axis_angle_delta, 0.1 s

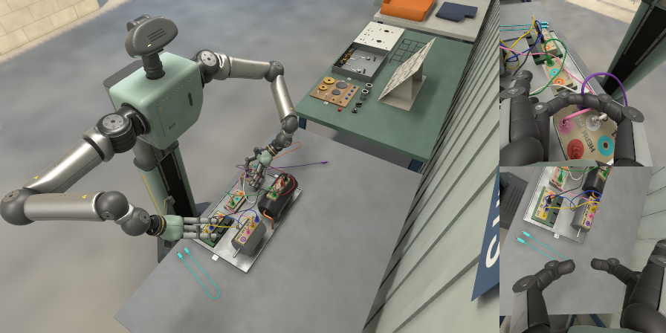R 432 -321 324, 24 52 -82, 81 36 47, 22, tips 0 -20 129, 23 103 129, 0 19 131, -23 102 129. L 327 136 102, -43 -73 -54, -86 51 -1, 0, tips 0 8 128, 23 -81 144, 0 -3 130, -23 -80 144. Base. Camera 905 -640 1247, -38 54 -75, 84 55 -4

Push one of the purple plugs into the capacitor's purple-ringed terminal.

right position: -0.1 0.0 0.0; gripper: 2.2; thumb: 0.0 0.0 0.0; index: 0.0 0.0 0.0; middle: 0.0 0.0 0.0; ring: 0.0 0.0 0.0
left position: -0.1 0.0 -0.1; rotation: -0.52 -0.82 -0.23 0.2; gripper: 0.0; thumb: 0.0 -2.1 -1.6; index: 0.0 0.2 0.1; middle: 0.0 3.1 -2.9; ring: 0.0 0.3 0.1
base: 0.0 0.0 0.0
